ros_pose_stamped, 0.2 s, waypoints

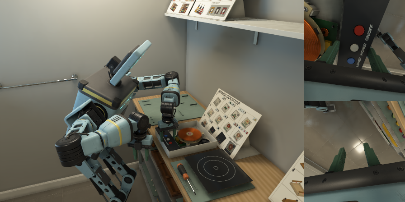R 350 -309 151, -1 1 -100, 100 5 -1, 44. L 417 -1 68, 0 0 -100, -85 -53 0, 69. Base. Camera 660 -1142 855, -26 87 -42, 96 26 -4
right_pose: {position: {x: 0.3501, y: -0.3089, z: 0.1513}, orientation: {x: -0.690, y: -0.723, z: -0.003, w: 0.006}}
right_gripper: {position: 0.0441}
left_pose: {position: {x: 0.4168, y: -0.0010, z: 0.0679}, orientation: {x: -0.874, y: 0.486, z: 0.001, w: 0.000}}
left_gripper: {position: 0.0688}
base: {forward: 0.0000, left: 0.0000, turn_left: 0.000}

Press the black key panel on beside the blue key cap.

right_pose: {position: {x: 0.3520, y: -0.3094, z: 0.1511}, orientation: {x: -0.690, y: -0.723, z: -0.002, w: 0.007}}
left_pose: {position: {x: 0.4168, y: 0.0000, z: 0.0549}, orientation: {x: -0.872, y: 0.490, z: 0.005, w: -0.002}}
left_gripper: {position: 0.0579}
base: {forward: 0.0001, left: -0.0002, turn_left: 0.000}
